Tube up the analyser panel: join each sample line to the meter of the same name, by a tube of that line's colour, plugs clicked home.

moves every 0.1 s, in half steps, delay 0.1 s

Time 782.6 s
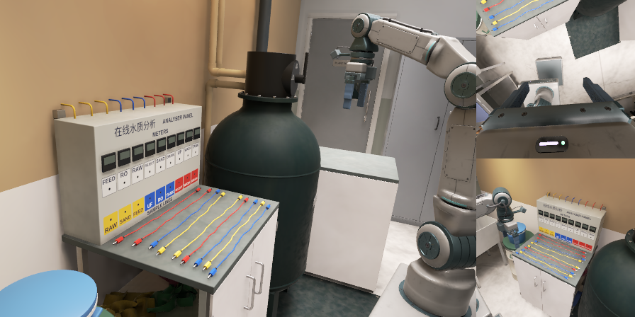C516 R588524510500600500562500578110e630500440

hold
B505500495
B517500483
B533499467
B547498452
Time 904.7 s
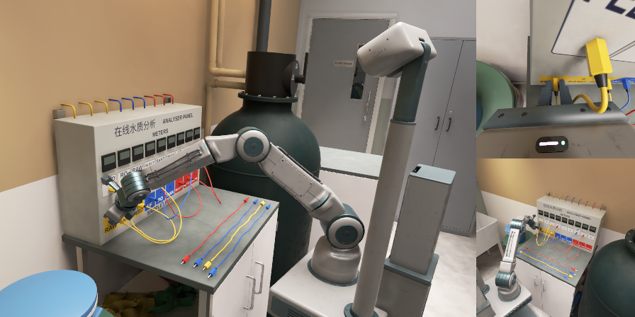C516 R402630499452573548536467587014e510553484

R481498518502498507500
R495498509499500504500
R503500503497502503500
R508500500497504503500
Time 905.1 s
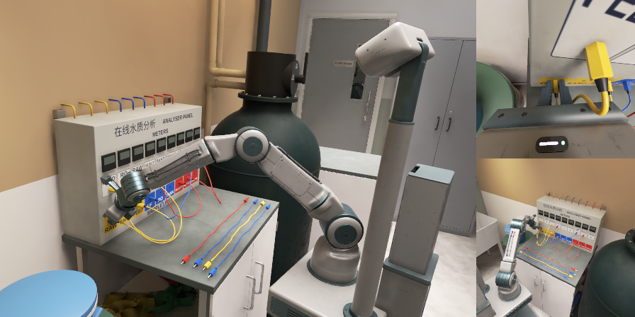C516 R401630499451573547536468588014e511552485

R508500500
R508500500
R508500500
hold
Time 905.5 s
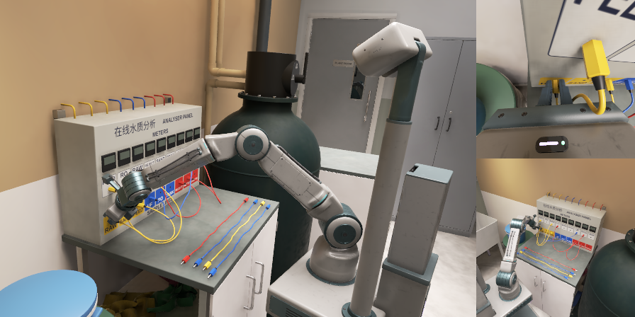C516 R401630499450573547537469588014e511552484

R510500498501502499511
hold
hold
hold
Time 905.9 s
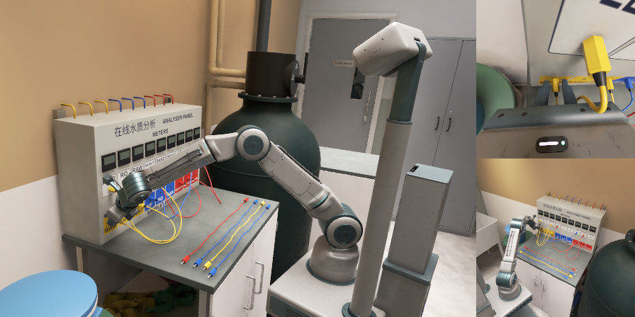C516 R402630499450573547537469587025e512551484

R501498499
R512482490
R525464479497500500500
R540442466492496503500
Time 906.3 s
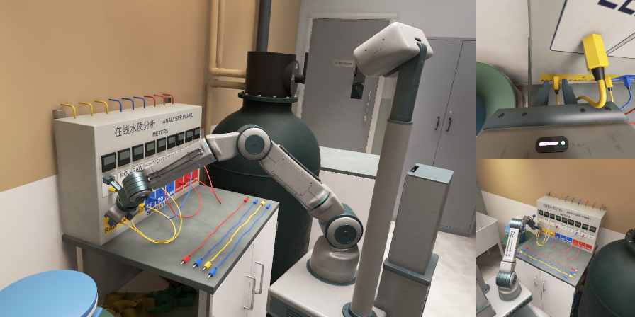C516 R404628497450573547537469587025e514548483

R548428457485490505500
R554418449479486508500
R559418448476482508500
R562428451475476507500
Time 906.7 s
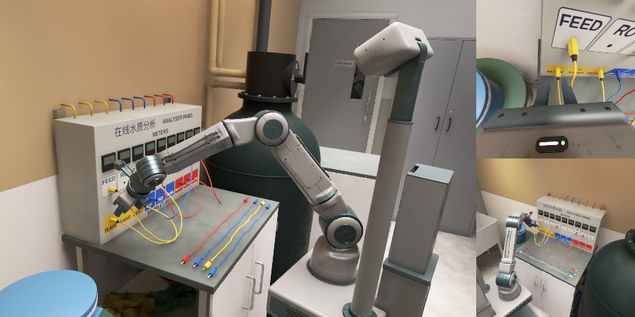C516 R412615489445575537533479592025e525538484

R565442456476472505500
R562462468482466502500
R558480475487462502500
R555496485492460500500
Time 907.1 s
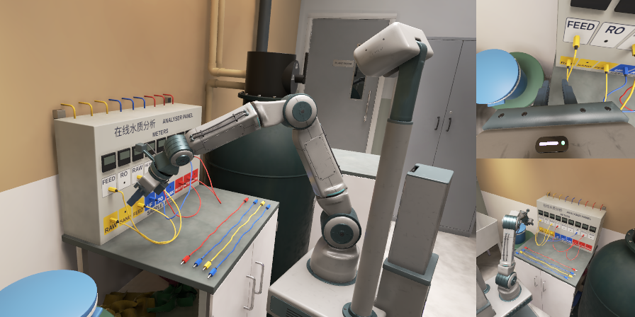C516 R425602480437577513515495599025e544526490

R553508489493460499500
R552516493494460497500
R549520496497460497500e530502565
R548524498499460499500
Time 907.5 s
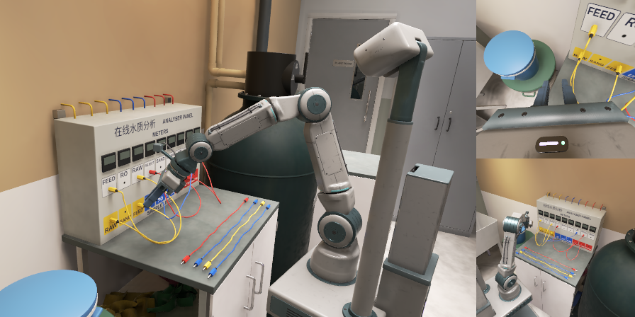C516 R438603478437577489483500599025e556523501

R547526499500458500500
R547528499500458500500
R545528501499458499500
R545532501499460499500
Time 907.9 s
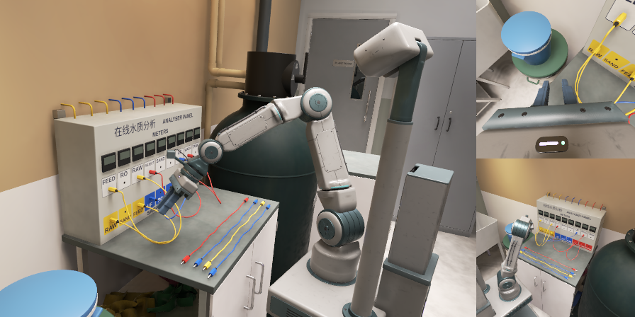C516 R448608478443577471455500589025e559527519

R545534501499460499500
R547536499500460500500
R545540501500458500500
R541548500499458499500
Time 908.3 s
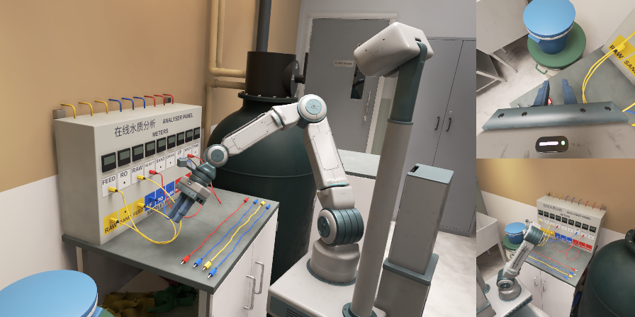C516 R456614478452577458434500575025e560534532

R537556501499460499500
R534566501500462500500
R531570501500464500500
R520564502499470499500
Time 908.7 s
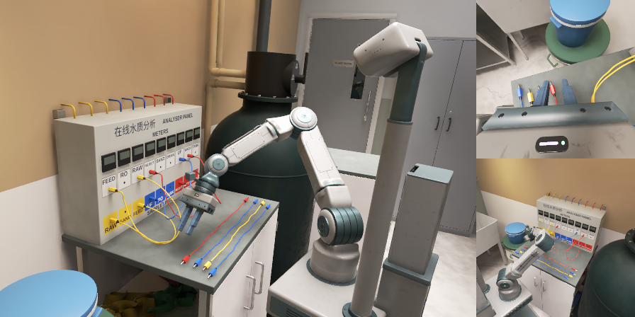C516 R465628478467577444414500550025e556551551

R509552502499480499500
R504532501500490500500
R503516500
hold
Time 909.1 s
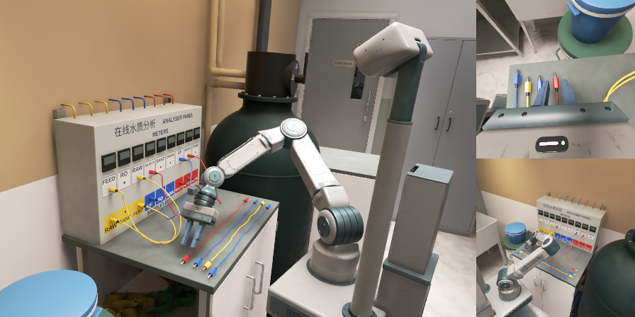C516 R467637479475576440408500539025e552558555

R500502500
hold
hold
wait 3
R497514497500496500500
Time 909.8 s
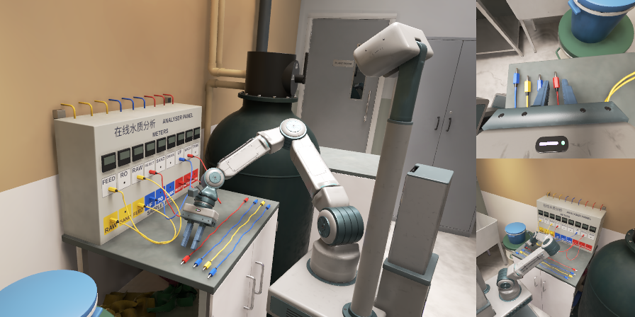C516 R467638479475576441408500539025e552558555

R497530494501494501500
R497534492
R498528490
R498522490
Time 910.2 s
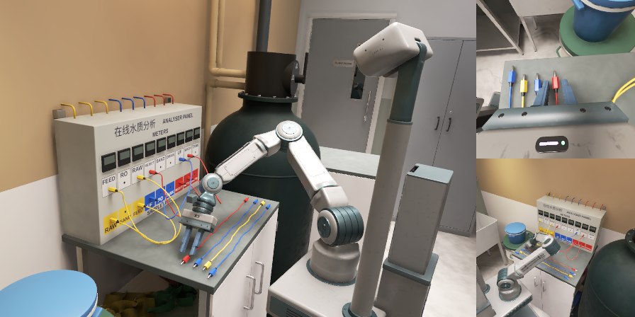C516 R466644477476577440407500537025e548561555

R495518493
R497510494
hold
R500500500
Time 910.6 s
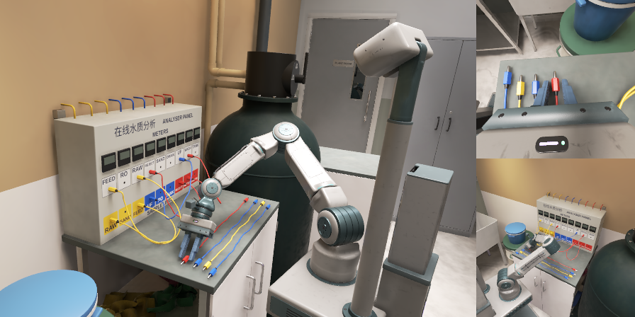C516 R466646476476577440407500537025e546561555

R501500501500498500475
hold
R500500500500500500500
hold
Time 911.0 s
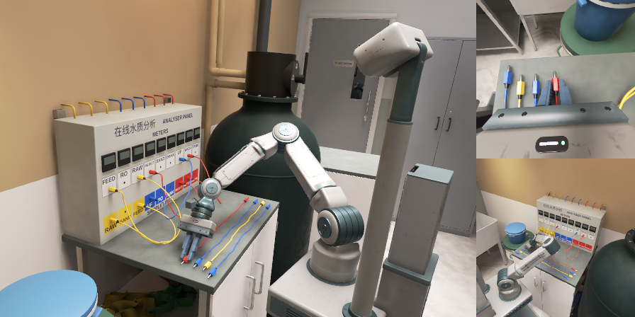C516 R466646476476577440407500536014e546562555

hold
hold
R499478501
R497454506501504499500
R494434524501514499500
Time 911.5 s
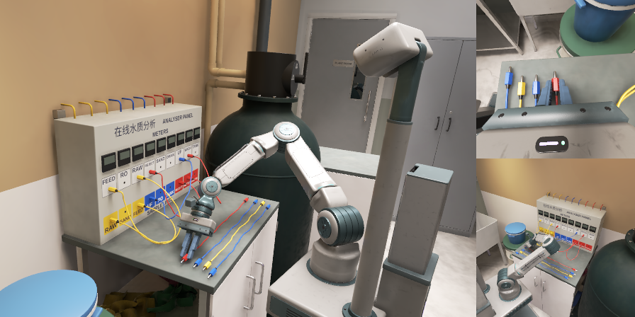C516 R465642477476577441407500537014e548559554

R489424542504524498500
R484424556504532498500
R481428562504536498500
R480432566503538497500
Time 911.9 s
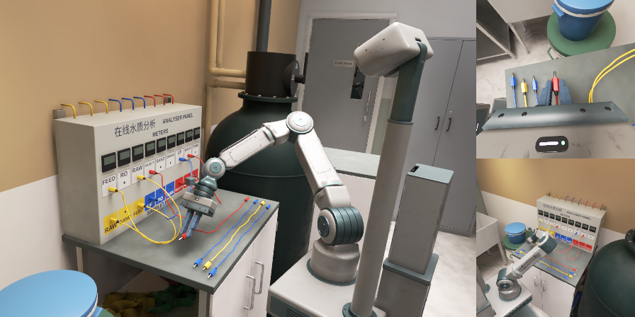C516 R462626487465579449417500556014e559547549

R483434569504538496500
R483438569504538496500
R483444572504538498500e537460463
R485450576503538500500
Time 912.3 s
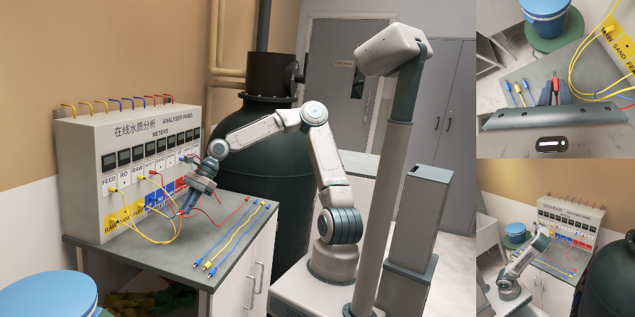C516 R459613502455581462436500576014e568537540

R489454577501538499500
R491460578501540499500
R491464581500540500500
R492468582501538501500
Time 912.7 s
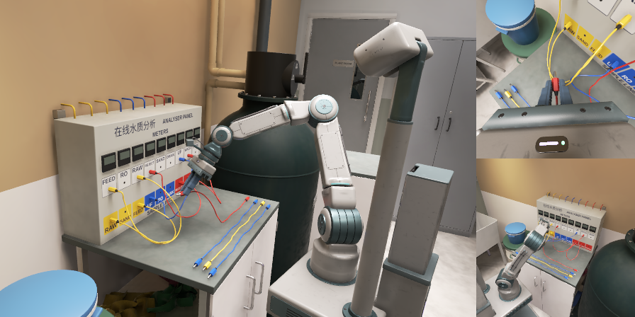C516 R457604518447581476459500591014e573531533

R495474585501538501500
R495478585500538503500
R497482586500538503500
R498488591500538503500
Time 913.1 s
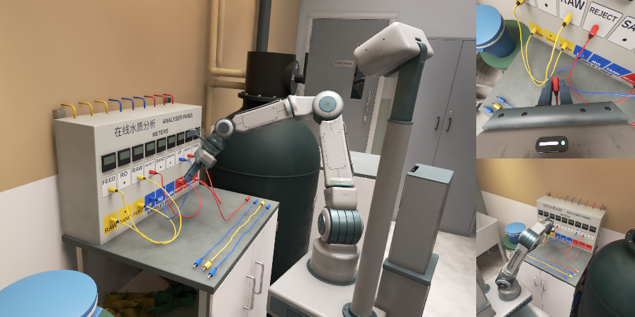C516 R456599536441580492486500599014e574528527

R500492589500538503500
R501492591502538504500
R503494592502540504500
R498496593502540504500
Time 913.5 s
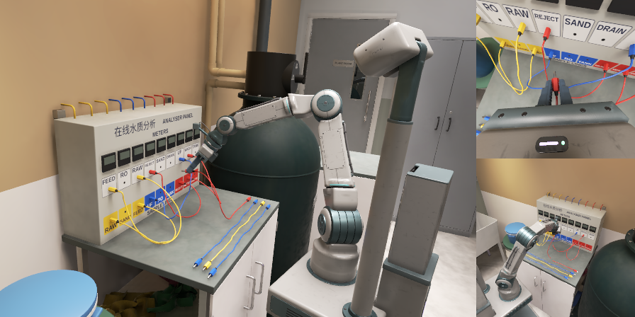C516 R456598555439579508513500599014e572527524

R490498594502536504500
R468506588502530504500
R451514577502524504500
R447518552501514501500
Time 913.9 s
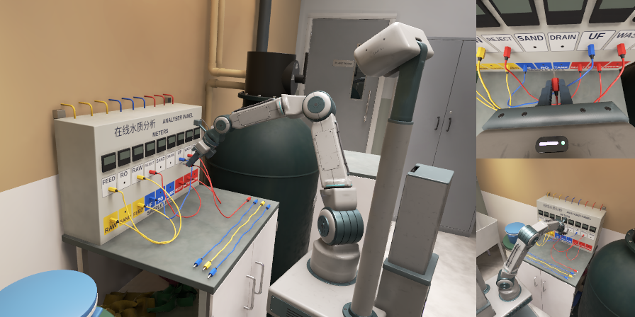C516 R450599573441578522535500594014e563530527

R456514530
R472508513
R487504505
R496502499
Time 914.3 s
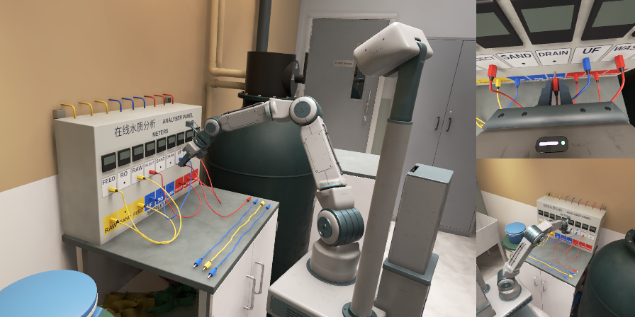C516 R443602577441577524537500593014e557534530

hold
hold
R500500500
hold
hold
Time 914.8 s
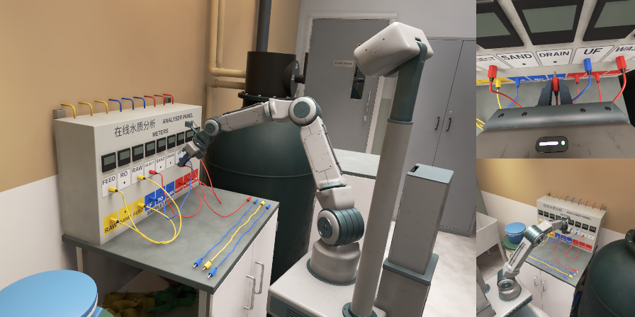C516 R443602577441577524537500593014e557534530

hold
R488500508501502501500
R474500514501504501500
R470500515
R472500513500502500500
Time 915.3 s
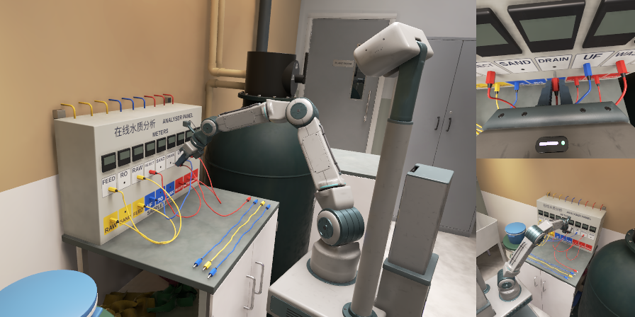C516 R439602579441577525539500592014e553536532

R474498511500502503500
R471498511502500504500
R464498513
R458498513502498507500
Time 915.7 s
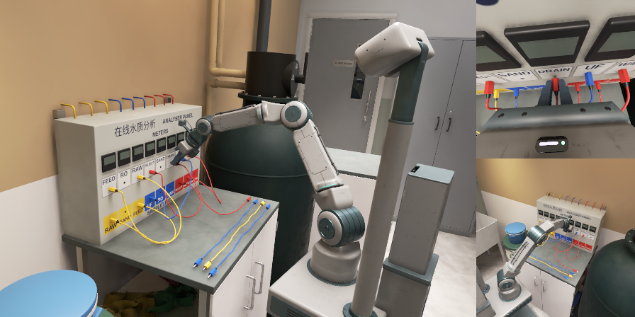C516 R436602581442578525539500592014e549539533

R454500515e482520516
R455500513506500511500e486516512
R459498512506500511500e488512508
Re492508503
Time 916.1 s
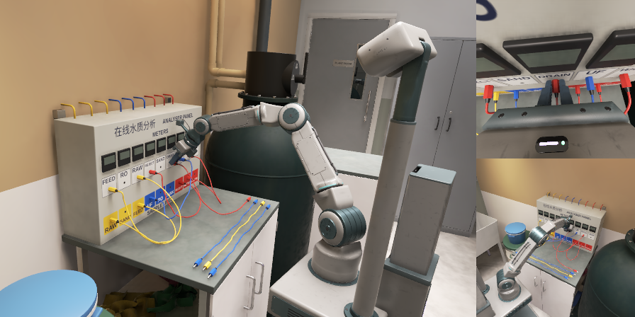C516 R434602581442577525539499592014e548541535

R478500507502500507500
R492498503500502506500
R500498500500502503500
R508498497
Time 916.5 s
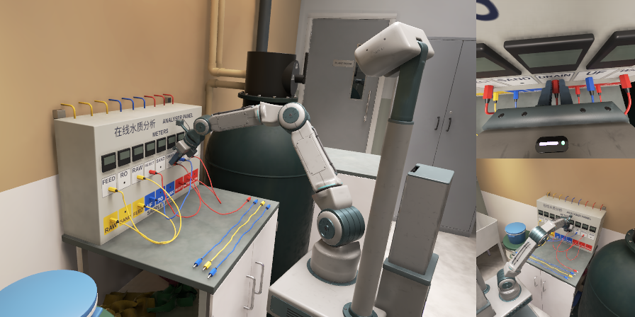C516 R434602581442577525539499592014e549540535

R508498497
R510498498500502500500
R508498500
hold
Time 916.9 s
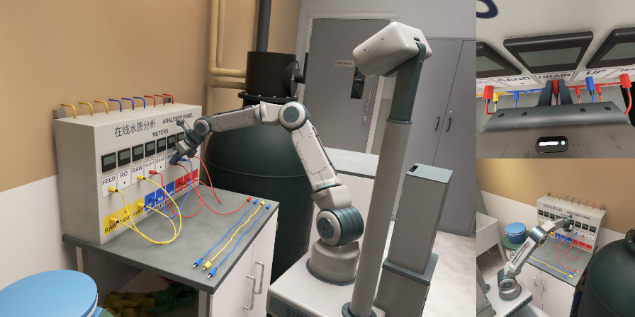C516 R434602581441576526539499592014e550539534

R508498500499500499511
hold
hold
R498500496
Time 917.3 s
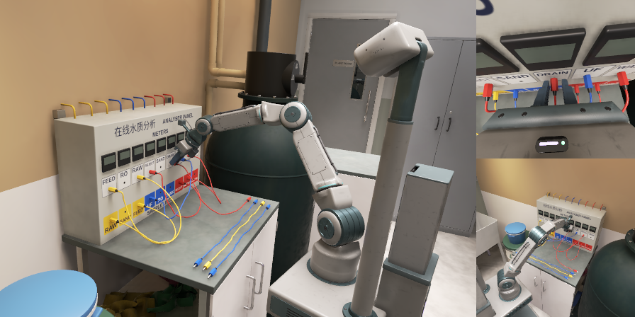C516 R435601582441577525539500592025e550539534

R501498496
R514484494
R529468489500502500500
R554460479500512500500
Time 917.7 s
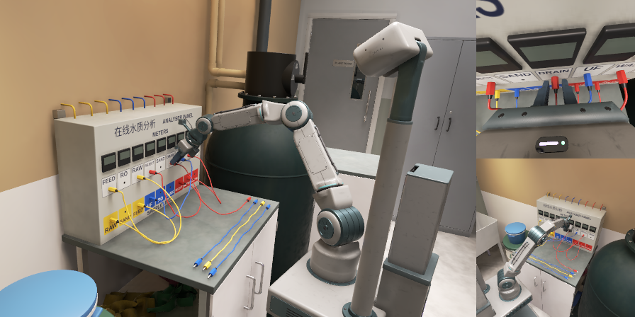C516 R438598580441577526540500592025e553536532

R575462474500522500500
R585478481501530501500
R586494492500536500500
R581510504500538500500
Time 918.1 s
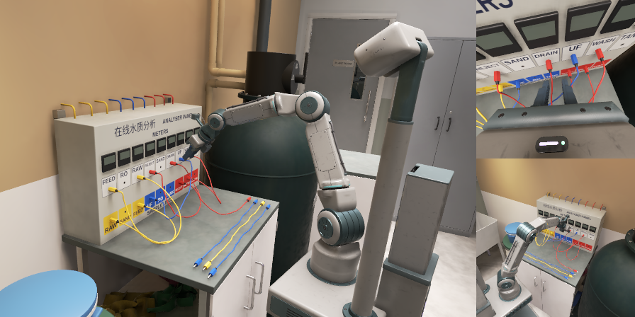C516 R454594576447576537557500582025e562526517

R577516511500538500500
R574522517500538500500
R570526521500538500500
R569528522500538500500
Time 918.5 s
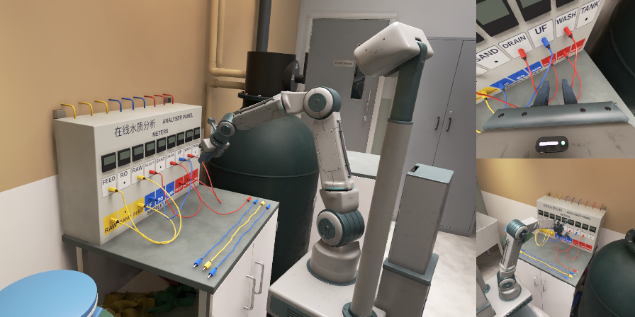C516 R468597579457576549575500566025e565522509

R570528524500540500500
R570528524500540500500
R568528524500538500500
R569528525499538499500
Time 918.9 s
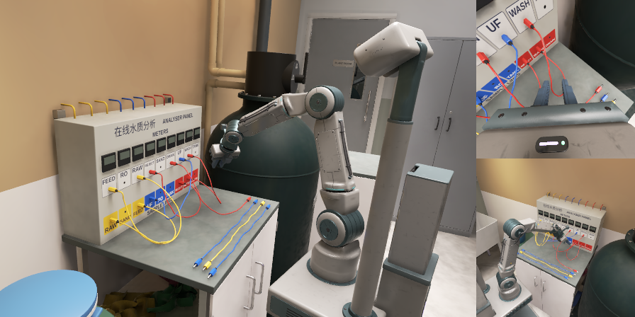C516 R484604585474576559592500540025e565521504

R570530524499540499500
R569532522500540500500
R566536523500538500500
R563542526500538500500
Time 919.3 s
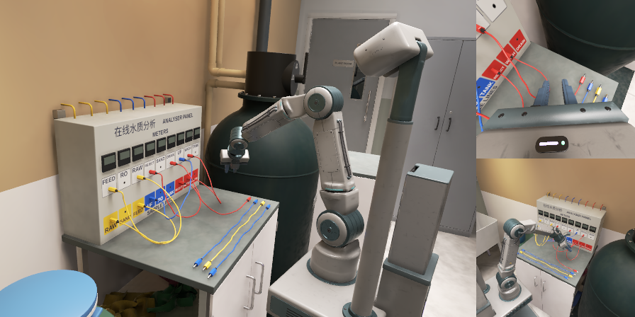C516 R496610589489576564599501516025e564521504

R562548524500538500500
R559556524500538500500
R555562526500538500500
R548574528499538499500e461528548
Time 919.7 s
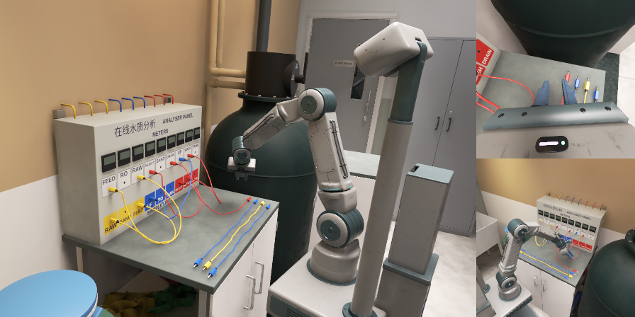C516 R510622595509577564599501485025e558524510

R538580527500534500500
R528570520500526500500
R513550512500516500500
R505528507500508500500
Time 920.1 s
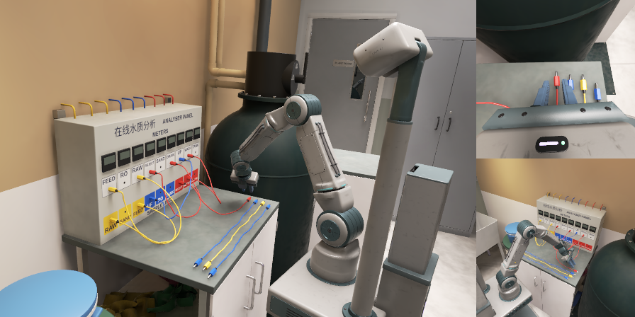C516 R516636600521577561594500467025e550531519

R502514504
hold
R500502500500500500500
R500500500
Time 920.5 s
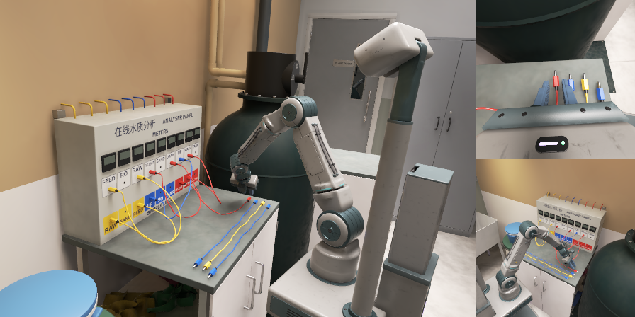C516 R517638600522577560594500465025e549532520

hold
hold
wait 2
R502514504
R505528510
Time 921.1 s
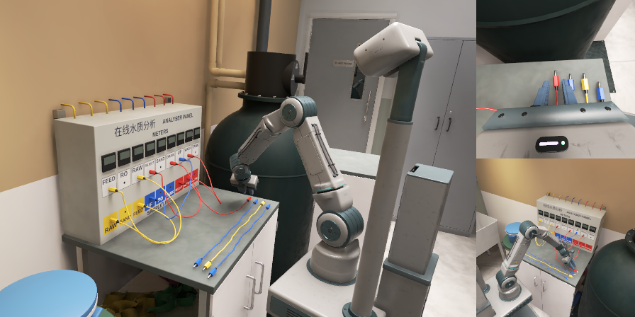C516 R517639600522577560594501465025e549532520

R505534513500502497500
R503528511
R503522511500500500500
R505518510
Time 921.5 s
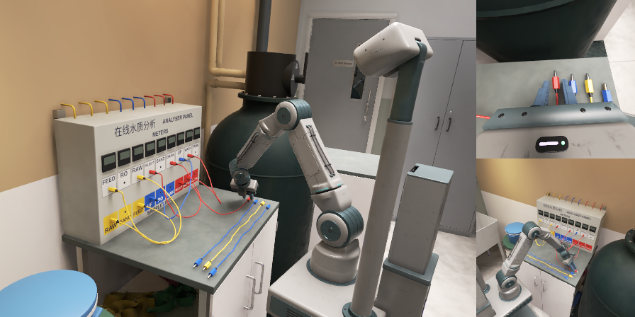C516 R517645603523576560594499465025e545535524

R503512506
hold
R500500500
R500498500500500500475
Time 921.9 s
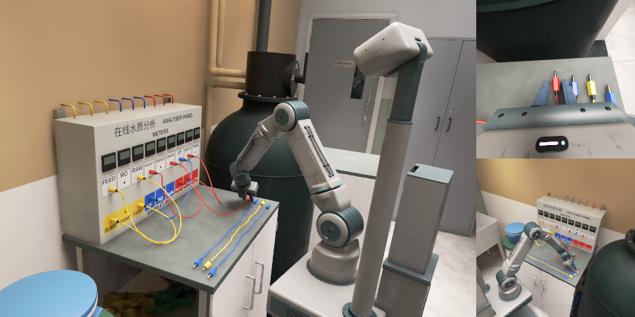C516 R518647604523577560594500465025e545536525

hold
R500500500
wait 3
R499476501500498500500
R496452502500496500500
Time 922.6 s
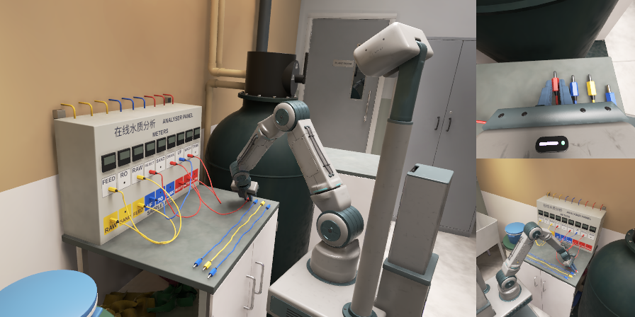C516 R518647604523577560594500465014e545535524

R483428506499484501500
R472418513496474502500
R464416519494466500500
R461422519494462500500
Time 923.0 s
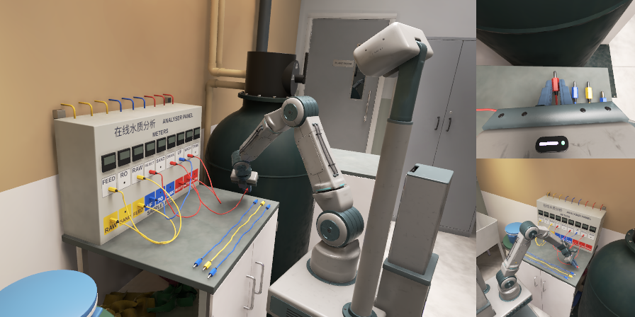C516 R514631605514578561597500478014e554529519

R457428520496460502500
R457432520496460502500
R458438519496460499500
R458442519496458499500e535496513
